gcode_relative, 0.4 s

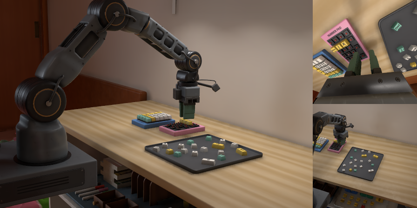R 576 -1 74, 1 0 -100, -29 -96 0, 24. Base. Camera -307 -1103 407, 55 81 -21, 83 -56 2

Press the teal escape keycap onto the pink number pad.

G91 G1 X-25.7 Y-35.1 Z-0.3 A0.3 B0.2 C43.9 S24.0
